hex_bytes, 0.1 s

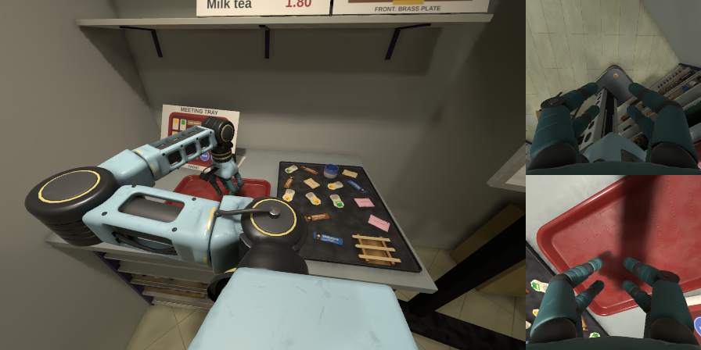R -120 411 456, 1 100 0, -85 0 52, 26, tips 19 -21 131, 19 21 131, -19 21 131, -19 -22 131. L -247 245 -349, 0 100 0, -63 0 78, 40, tips 19 28 131, 19 -28 131, -19 -28 131, -19 28 131. Base. Head -83 37. Camera 1315, 0 60 80, 100 0 0

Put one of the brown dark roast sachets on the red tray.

7BC77680D800800800C3D800800800800800800800800800800800800800800800800800800A4C800800800800800800800800800800800800800800800800800
